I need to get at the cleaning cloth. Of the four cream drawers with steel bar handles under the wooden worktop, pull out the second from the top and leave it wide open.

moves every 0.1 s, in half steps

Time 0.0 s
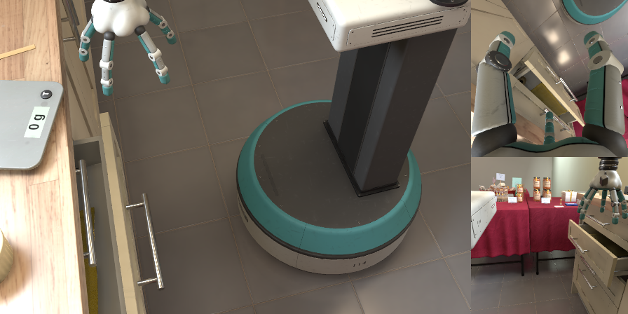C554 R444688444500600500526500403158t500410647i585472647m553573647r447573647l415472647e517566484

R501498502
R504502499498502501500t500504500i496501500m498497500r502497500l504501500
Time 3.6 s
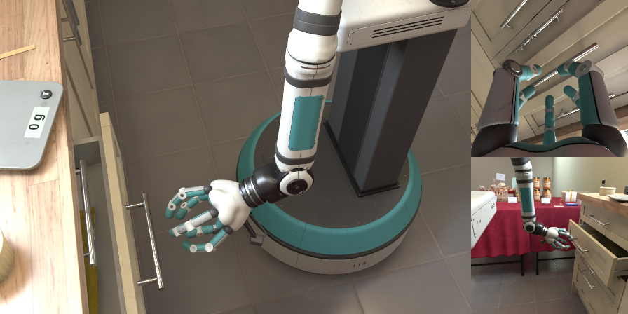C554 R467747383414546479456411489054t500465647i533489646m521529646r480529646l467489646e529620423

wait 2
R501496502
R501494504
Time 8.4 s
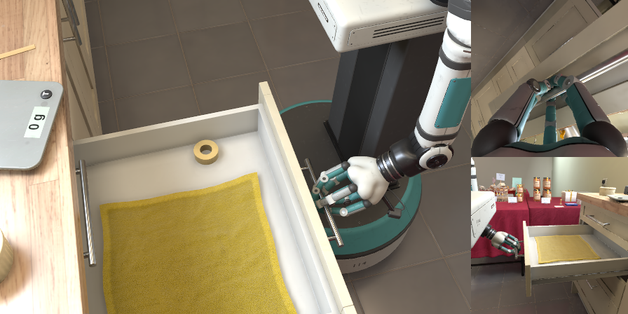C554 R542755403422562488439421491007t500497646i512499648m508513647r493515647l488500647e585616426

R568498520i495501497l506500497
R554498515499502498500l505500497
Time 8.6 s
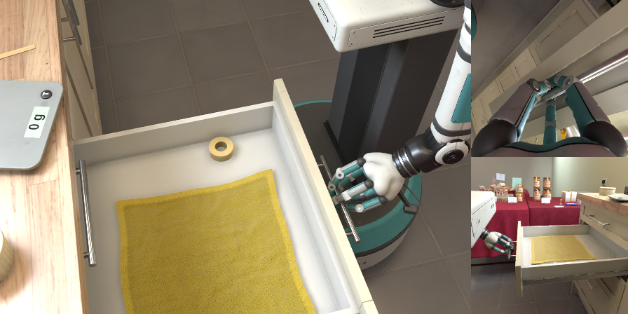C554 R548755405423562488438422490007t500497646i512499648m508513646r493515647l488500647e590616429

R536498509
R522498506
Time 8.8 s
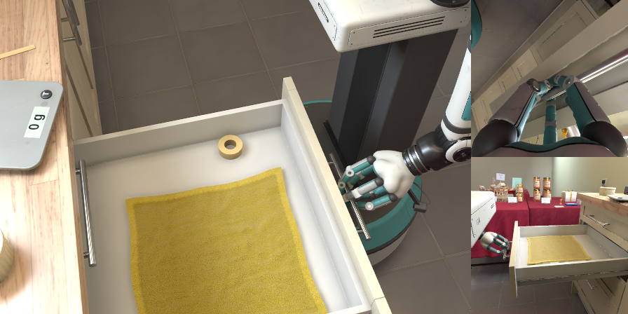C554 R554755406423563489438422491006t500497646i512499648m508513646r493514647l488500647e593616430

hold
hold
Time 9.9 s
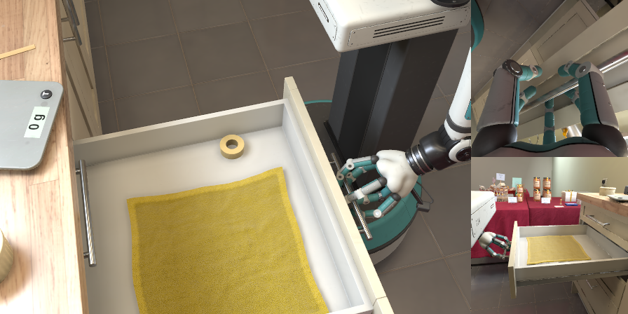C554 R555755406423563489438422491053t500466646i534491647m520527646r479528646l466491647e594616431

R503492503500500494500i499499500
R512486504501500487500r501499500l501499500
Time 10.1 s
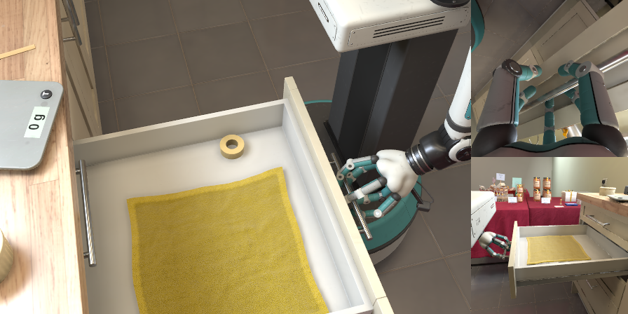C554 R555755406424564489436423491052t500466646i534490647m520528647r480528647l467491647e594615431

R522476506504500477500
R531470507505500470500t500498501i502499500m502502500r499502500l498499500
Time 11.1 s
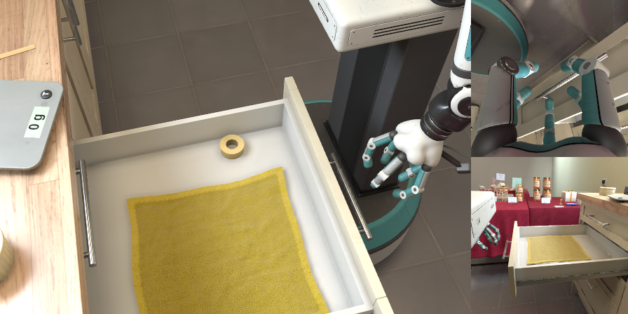C554 R573742411461592494409460487069t500458647i541487647m525535647r475535647l459487647e584587444

hold
hold
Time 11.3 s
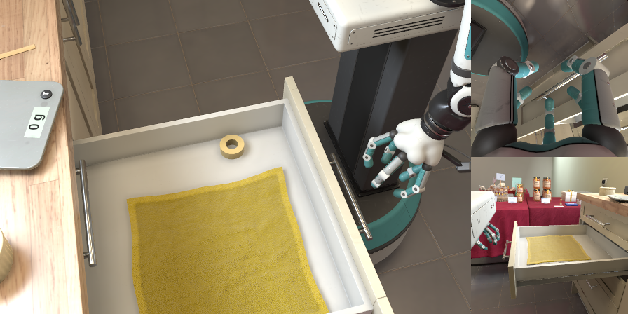C554 R573742411461592494409461487069t500458647i541487647m525535647r475535647l459487647e584587444

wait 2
R496500501
R494502502
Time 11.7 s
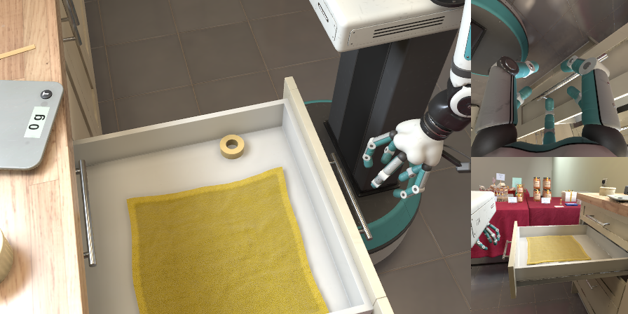C554 R573742411461592494409461487069t500458647i541487647m525535647r475535647l459487647e584587444

hold
hold
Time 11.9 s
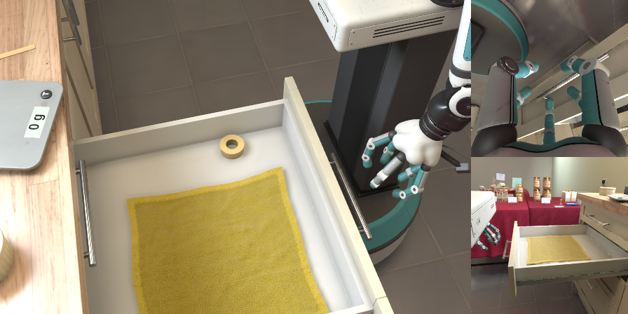C554 R573742411461592494409461487069t500458647i541487647m525535647r475535647l459487647e583587443

hold
hold
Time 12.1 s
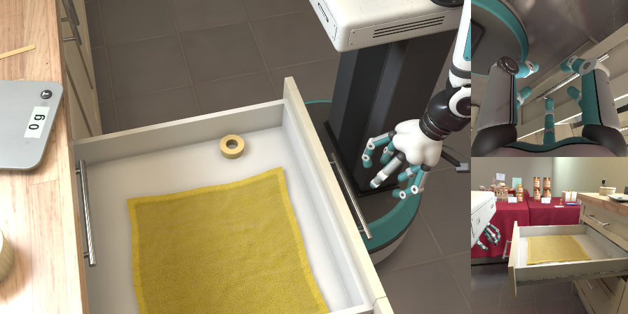C554 R573742411461592494409461487069t500458647i541487647m525535647r475535647l459487647e583587443

hold
hold
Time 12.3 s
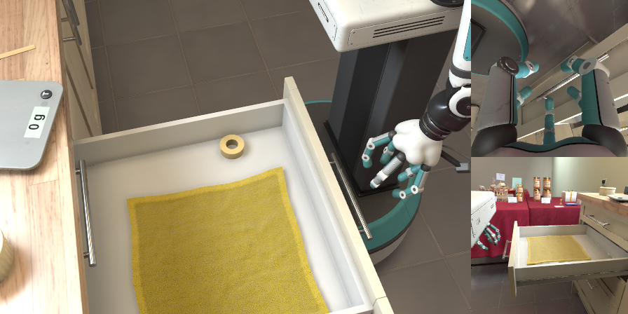C554 R573742411461592494409461487069t500458647i541487647m525535647r475535647l459487647e583587443

hold
hold
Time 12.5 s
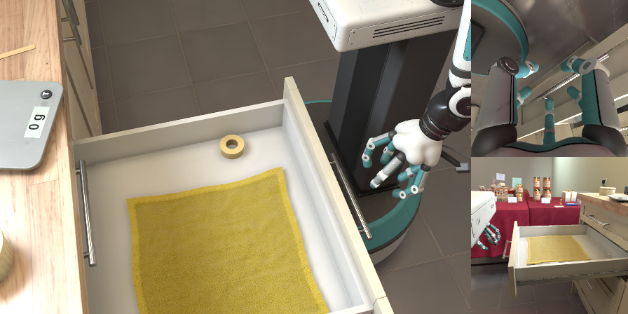C554 R573742411461592494409461487069t500458647i541487647m525535647r475535647l459487647e583587443

done
